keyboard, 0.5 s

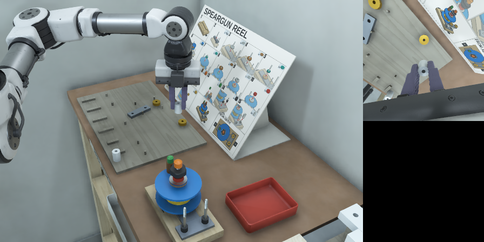R -9 538 830, 0 100 1, 100 0 -5, 18. Base. Camera 1503, 0 58 81, 100 0 0

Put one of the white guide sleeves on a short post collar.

> d30 r16 s127 x18
